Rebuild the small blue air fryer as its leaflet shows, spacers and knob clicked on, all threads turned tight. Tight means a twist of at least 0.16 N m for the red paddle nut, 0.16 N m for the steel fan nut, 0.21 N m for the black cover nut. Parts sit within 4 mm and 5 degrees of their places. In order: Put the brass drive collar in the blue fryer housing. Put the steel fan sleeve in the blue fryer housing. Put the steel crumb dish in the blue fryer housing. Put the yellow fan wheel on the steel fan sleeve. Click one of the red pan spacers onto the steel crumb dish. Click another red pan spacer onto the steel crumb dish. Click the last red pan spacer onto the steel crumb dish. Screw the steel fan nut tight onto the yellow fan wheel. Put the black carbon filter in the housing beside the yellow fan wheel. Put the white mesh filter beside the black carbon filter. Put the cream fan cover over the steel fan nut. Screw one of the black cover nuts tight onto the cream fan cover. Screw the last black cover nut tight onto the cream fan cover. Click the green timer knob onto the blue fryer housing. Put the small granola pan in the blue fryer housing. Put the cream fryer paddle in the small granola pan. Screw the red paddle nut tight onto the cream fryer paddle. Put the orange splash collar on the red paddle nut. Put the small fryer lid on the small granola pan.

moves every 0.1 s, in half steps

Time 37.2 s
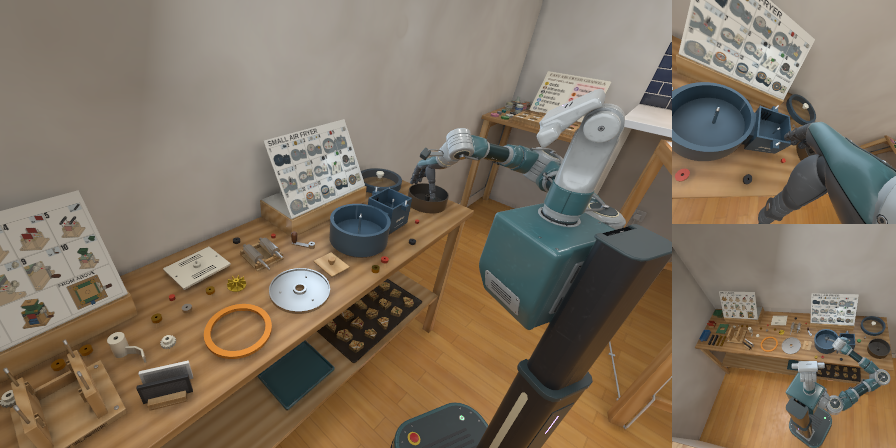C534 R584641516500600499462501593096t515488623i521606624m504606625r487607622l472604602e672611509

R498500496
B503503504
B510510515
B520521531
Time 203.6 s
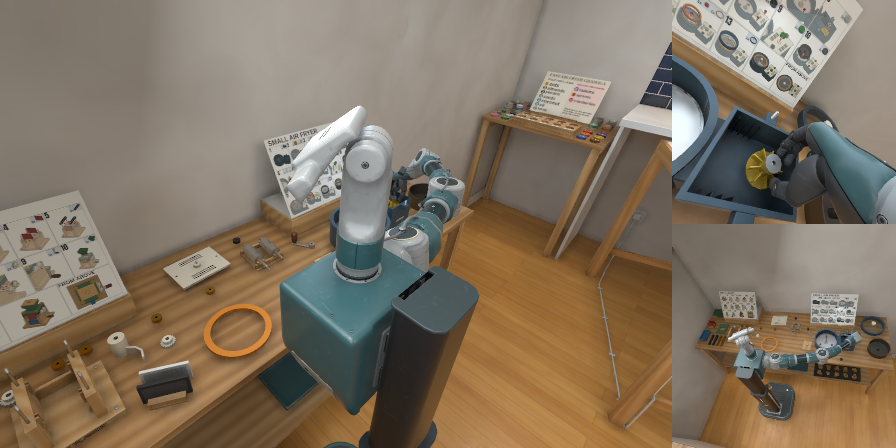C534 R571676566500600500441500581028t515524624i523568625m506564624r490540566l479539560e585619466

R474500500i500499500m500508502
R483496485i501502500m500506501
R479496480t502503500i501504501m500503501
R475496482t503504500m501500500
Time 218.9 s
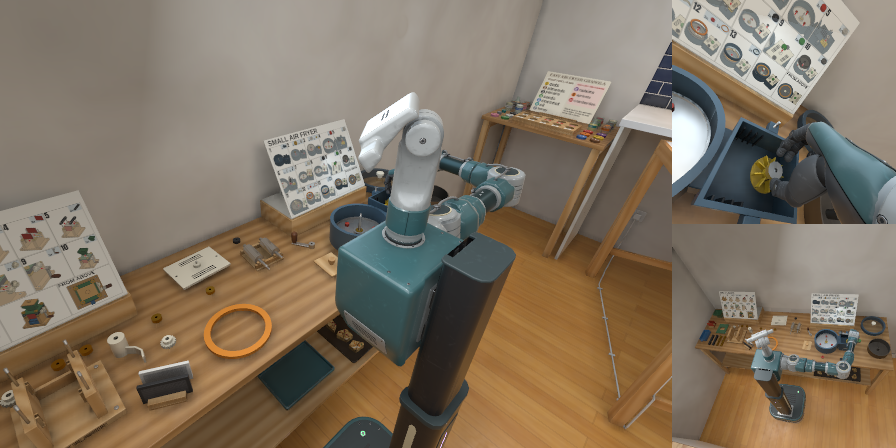C534 R569671562500600500442500581032t515523624i523570625m506570625r490540566l479539560e628613474

R484498481e504504498 B500488500
R486498482e502502499 B500490500
R487496484e503500501 B500491500
R490498485e503500501 B500493500
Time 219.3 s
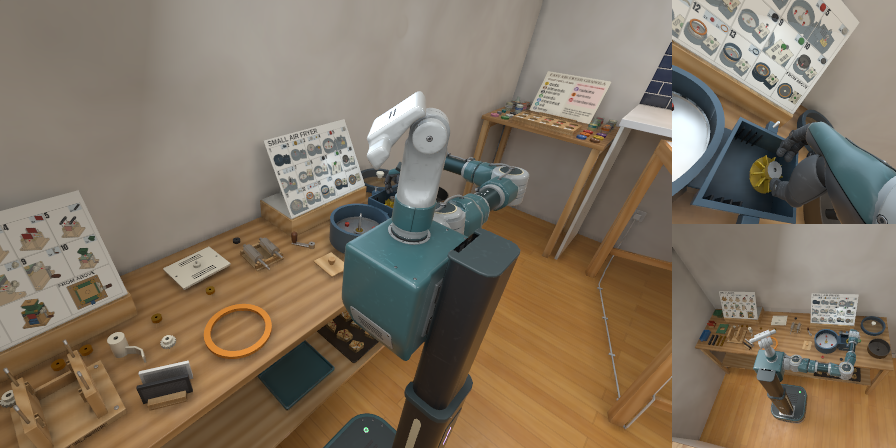C534 R569671562500600500442500581032t515523624i523570625m506570625r490540566l479539560e632614476

R490498487e501500502 B500494500
R494498490e500502500 B500495500
R495498493
B500498500
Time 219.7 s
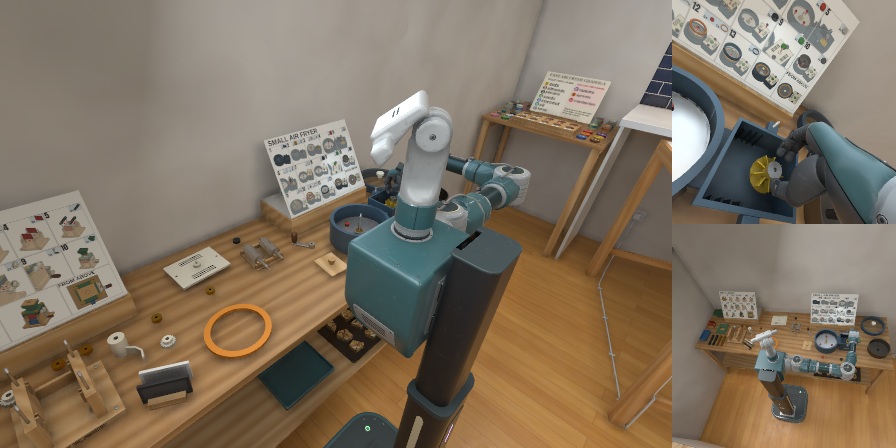C534 R569671562500600500442500581032t515523624i523570625m506570625r490540566l479539560e634614478

hold
hold
R501498497500498500500
R500498496500488500500
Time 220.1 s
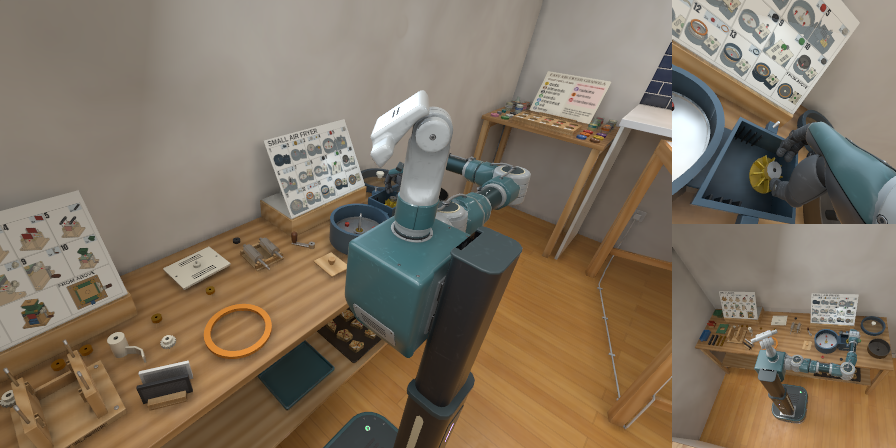C534 R569671562500600500440500580032t515523624i523570625m506570625r490540566l479539560e634614478

R500500496500478500500
R499500498502470499500
R499500498502466499500
R501500497500464500500
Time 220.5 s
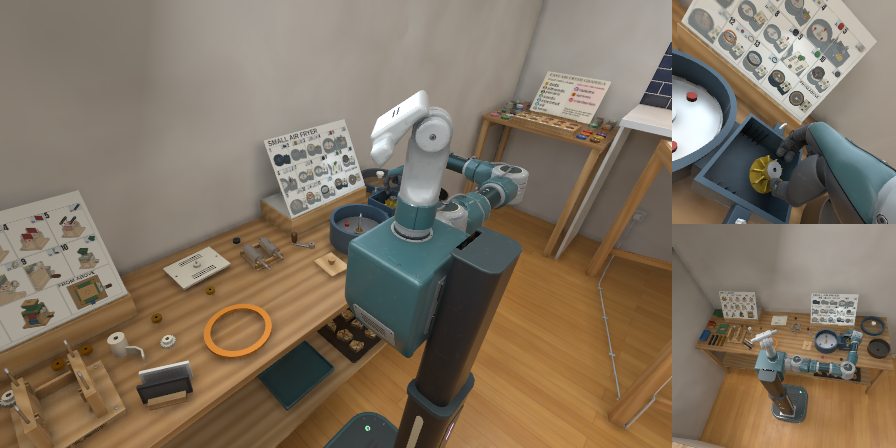C534 R569671562500600500424500565032t515523624i523570625m506570625r490540566l479539560e633614479

R500500496500464500500
R500500496500464500500
R500500496500466500500
R498500496500466500500
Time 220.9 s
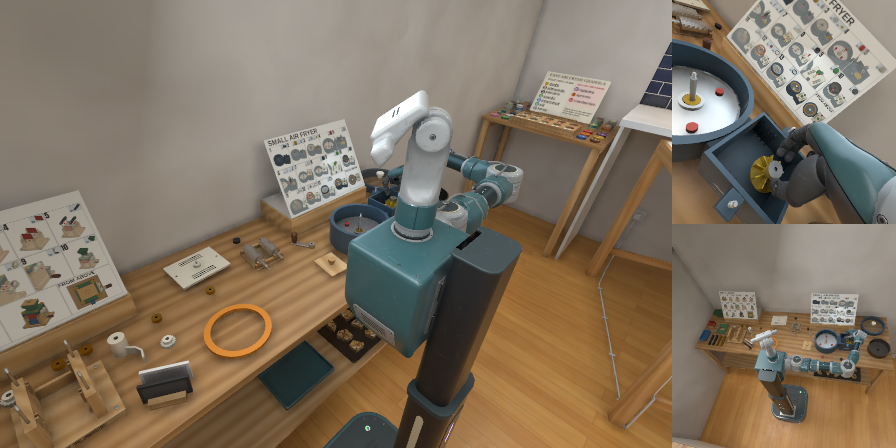C534 R569672562500600500410500544032t515523624i524570625m506570625r490540566l479539560e630614481

R500500496500464500500
R501500497500464500500
R501500497500464500500
R498500496500466500500
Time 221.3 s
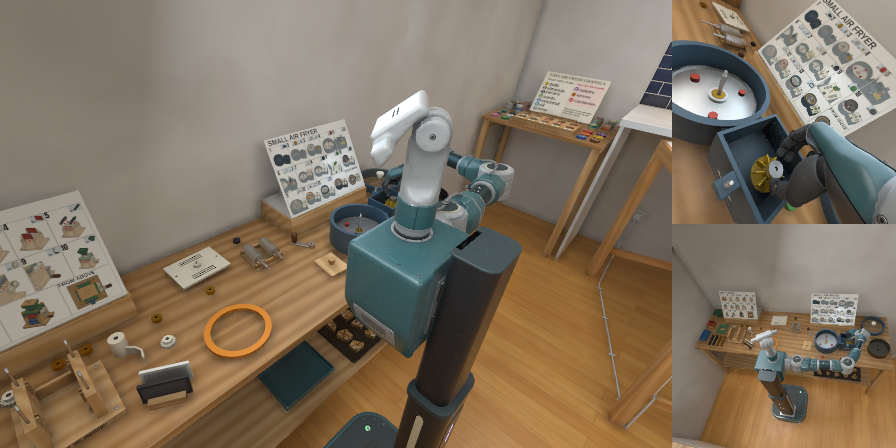C534 R570672562500600500402500519031t515524624i524570625m506570625r490540566l479539560e626615485

R500500496500466500500
R500500496502464499500
R500500496502464499500
R498506496499470498500
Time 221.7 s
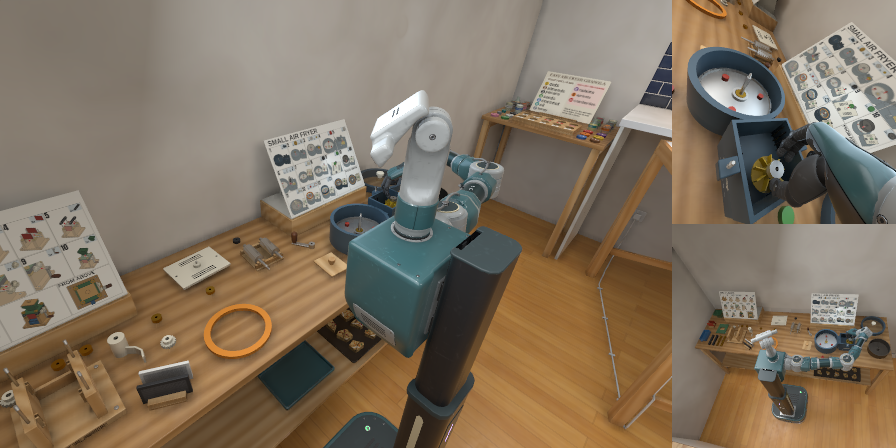C534 R570672562500600500400500493031t515524624i524570625m506570625r490540566l479539560e620616490

R498512496499476498500
R501518497500486500500
R501520497500494500500
R500514496
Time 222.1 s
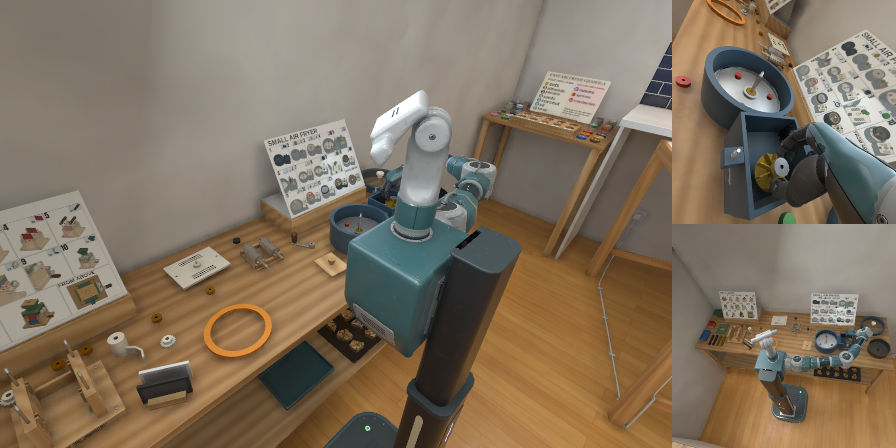C534 R570676562500600500401500484031t515524624i524570625m506570625r490540566l479539560e616618492

hold
hold
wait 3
R500498500
hold
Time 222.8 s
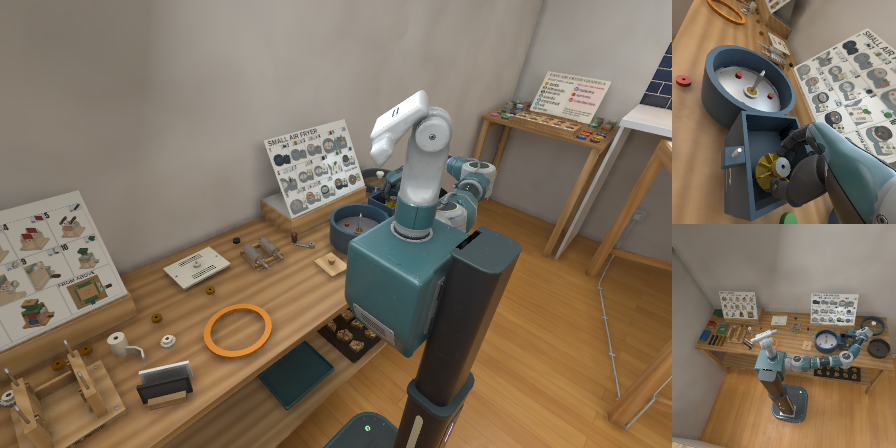C534 R570677562500600500401500484031t515524624i524570625m506570625r490540566l479539560e616618493

hold
R500496496
hold
Rt500503500i500498500m500497500
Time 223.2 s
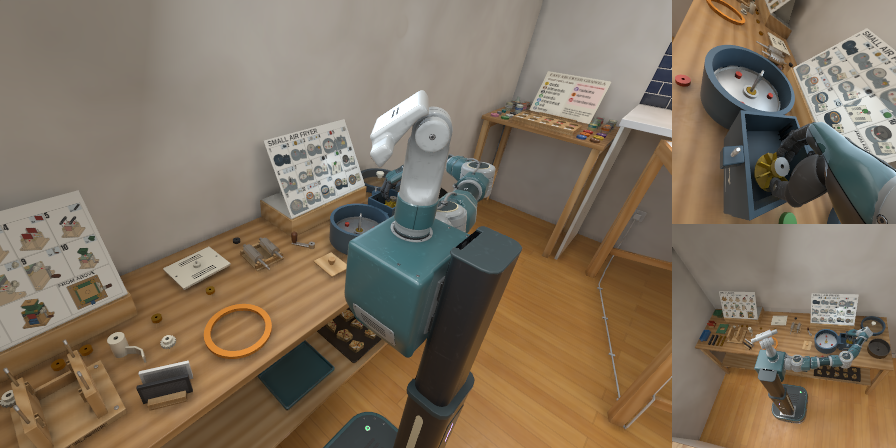C534 R570677563500600500401500484031t515524624i524570625m506570625r490540566l479539560e616618493

R500498496t500505500i500496500m500495500
Ri500496500m500495500
Rt500504500i500496500m500495500
Rt500504500i500495500m500499500
Rt500504499i500498500m500497499
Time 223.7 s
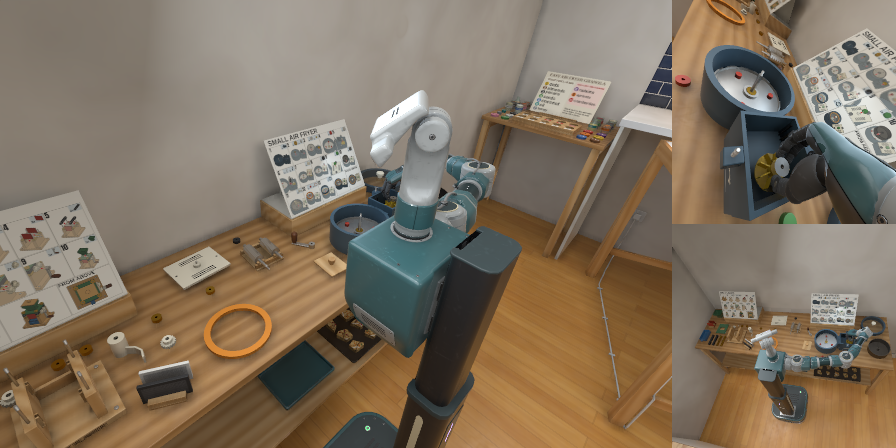C534 R570677562500600500401500484022t515528625i524565626m506565626r490540566l479539560e616618493

Rt501513496i499495498m500494497r500500498l500500498
Rt502520493i498491496m500490495r500500497
R500498496t502515495i499493497m500492496l501500497
Rt501515496i499492498m500491497r500500497
R500496496500504500500r500500497l501501497
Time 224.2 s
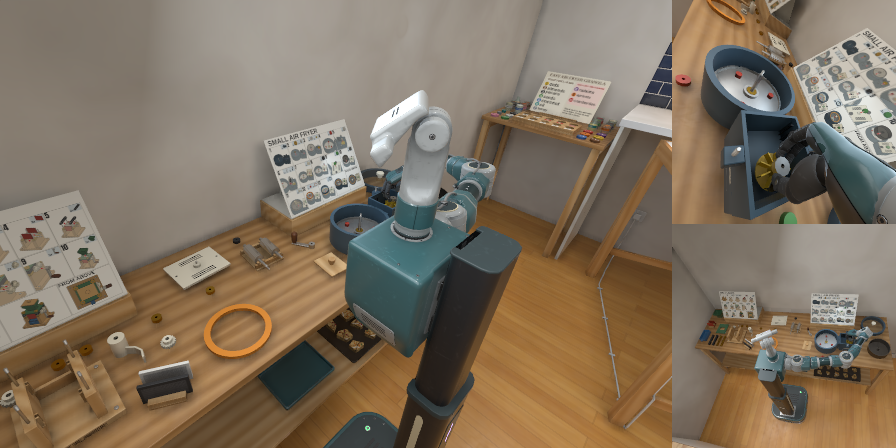C534 R570677562500600500401500485020t515530624i524565625m506564625r490540562l479539557e616618492

R500496496500522500500
R500498496500542500500r500500497l500500498
R500496496501552502500t502515495l500500498
R501496497501554502500t505516495i498492498r500501497l500500498
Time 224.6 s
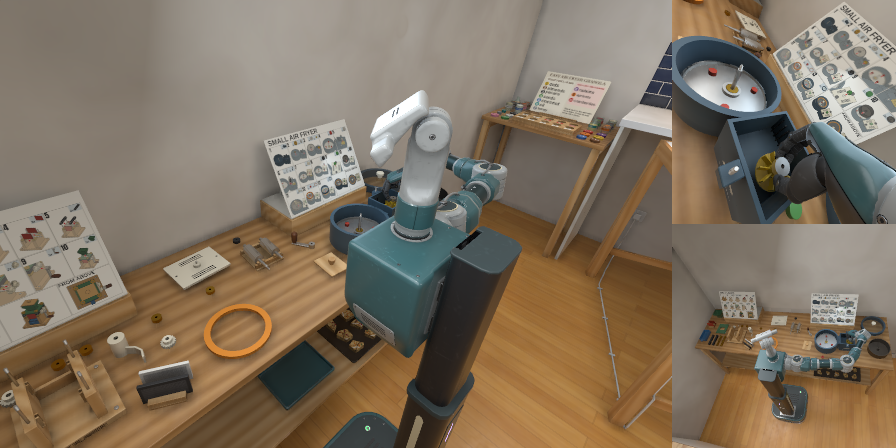C534 R570677562500600500401500514019t512530624i524564625m506564625r490540559l479540554e623616488

R501498497500554500500t506519494i498491497m499490496l500501498
R500496496500554500500t507521493i498489497m499489496l500501498
R500496496500556500500i498488496m499489495r499501499
R500498496500556500500t509521492r499501499l500501499
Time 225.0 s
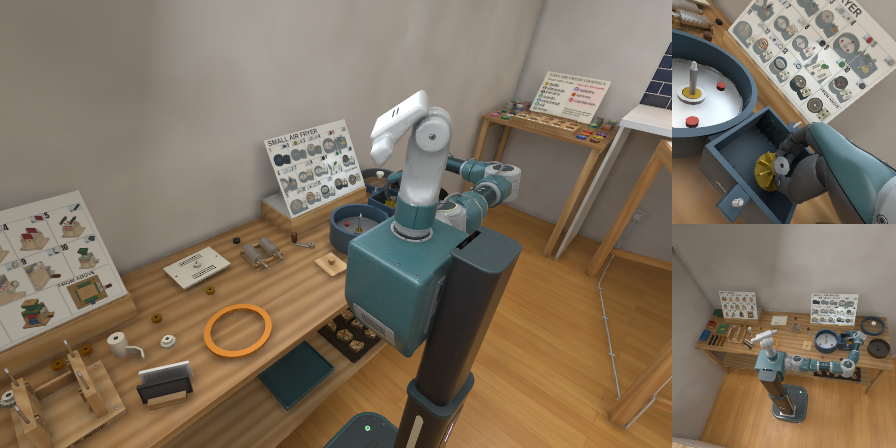C534 R570677562500600500414500551018t510531623i524564625m506564625r490541557l479541552e630614482

R500498496500556500500
R500496494500552500500t511521493r500501499
R498496494500540500500
R498496494500528500500t513520494i497486496m500491497r500501499
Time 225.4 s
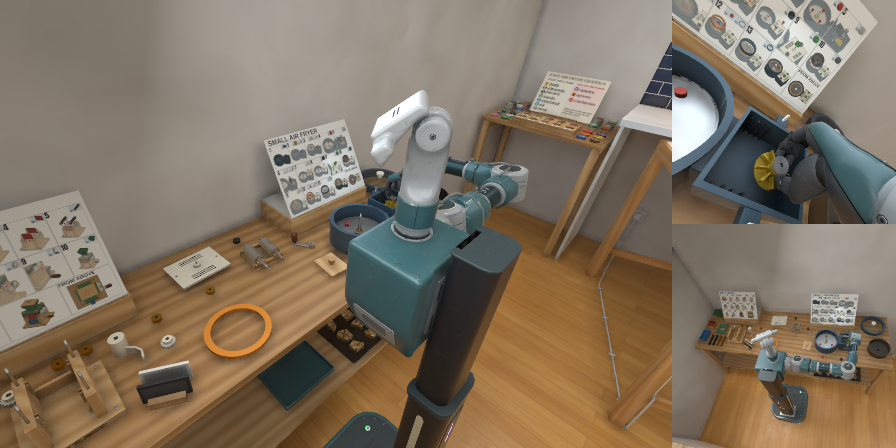C534 R570677562500600500434500575016t509533623i525565625m505561624r490542556l478542551e633613479

R498496494500520500500
R498496494500520500500t515520493
R498498496500500500500
Rt516520493i496485495
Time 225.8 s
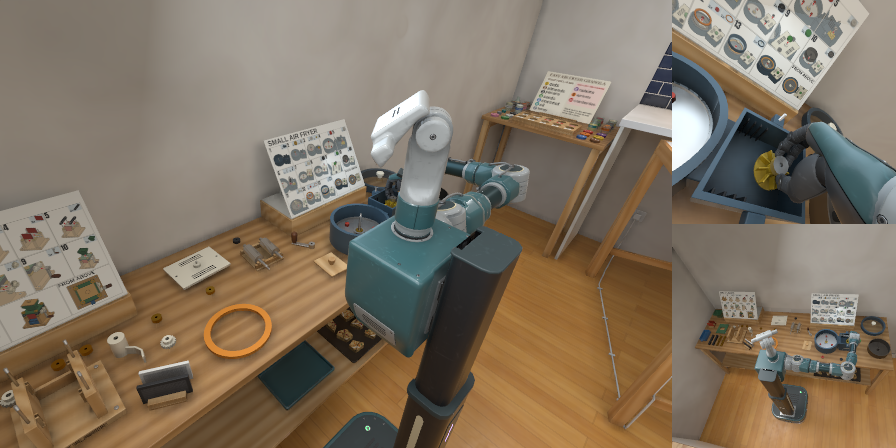C534 R570677563499600500438500579015t509533623i525565625m505561624r490543556l478542551e634613478

hold
Rt516521492m501493497
hold
R498498496500500500500
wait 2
